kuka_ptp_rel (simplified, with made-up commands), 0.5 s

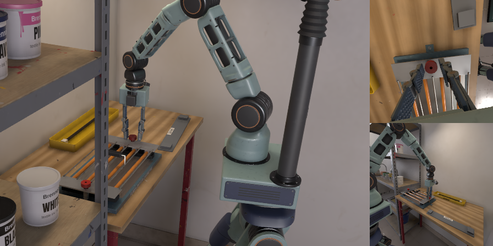R joints 16 28 -14 112 10 41 58, 433 -204 66, 0 0 -100, -100 5 0, 39. Torso joints 387. Base. Camera 124 1335 795, 7 -92 -39, -99 -11 7

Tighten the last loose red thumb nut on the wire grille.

PTP_REL {A1 11.36, A2 -0.43, A3 13.71, A4 -0.24, A5 -9.51, A6 -0.06, A7 -51.82}
